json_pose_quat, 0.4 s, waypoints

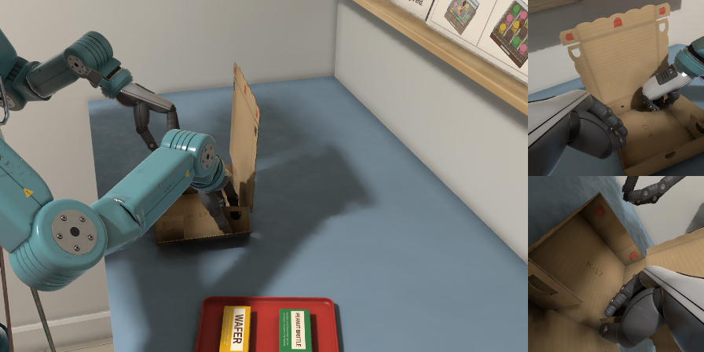R 504 -72 815, 26 -10 -96, 37 93 0, 10, tips 14 24 124, 20 47 122, 4 50 124. L 409 61 904, 1 -45 -89, -100 -2 0, 0, tips 14 -43 122, 23 -53 125, 3 -52 125. Base. Camera 291 -1071 1475, 24 84 -48, 96 -27 0
{"right": {"position": [0.504, -0.072, 0.815], "rotation": [0.141, 0.186, 0.972, -0.026], "gripper": 0.010, "thumb": [0.014, 0.024, 0.124], "index": [0.020, 0.047, 0.122], "middle": [0.004, 0.050, 0.124]}, "left": {"position": [0.409, 0.061, 0.904], "rotation": [0.163, 0.694, -0.682, 0.163], "gripper": 0.000, "thumb": [0.014, -0.043, 0.122], "index": [0.023, -0.053, 0.125], "middle": [0.003, -0.052, 0.125]}, "base": [0.000, 0.000, 0.000]}

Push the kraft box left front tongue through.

{"right": {"position": [0.503, -0.075, 0.803], "rotation": [0.137, 0.185, 0.973, -0.025], "gripper": 0.008, "thumb": [0.015, 0.026, 0.124], "index": [0.020, 0.048, 0.123]}, "left": {"position": [0.424, 0.052, 0.905], "rotation": [0.095, 0.561, -0.817, 0.094], "thumb": [0.017, -0.066, 0.111], "index": [0.021, -0.038, 0.118], "middle": [0.004, -0.044, 0.120]}}
